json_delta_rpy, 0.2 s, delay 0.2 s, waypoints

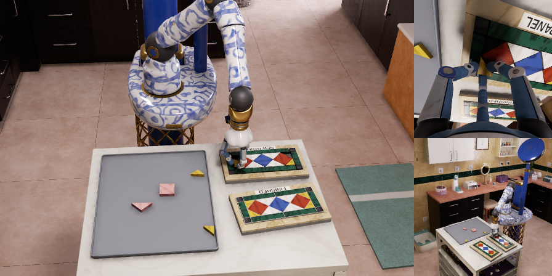R 433 243 868, 0 0 -100, 23 97 0, 17, tips 0 -18 146, 14 8 146, -14 7 146. Base. Camera 1767 33 2001, -79 6 -61, 7 100 1

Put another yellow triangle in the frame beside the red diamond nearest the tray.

{"arm": {"position": {"x": 1.1, "y": 1.2, "z": -4.0}, "rotation": {"roll": 0.0, "pitch": 0.0, "yaw": 0.5}, "grip": 0.02, "thumb": {"thumb_x": 0.0, "thumb_y": 2.1, "thumb_z": -1.0}, "index": {"index_x": -2.2, "index_y": -0.9, "index_z": -1.0}, "middle": {"middle_x": 2.0, "middle_y": -1.3, "middle_z": -1.3}}, "base": {"forward": -0.2, "left": 0.1, "turn_left": 0.0}}
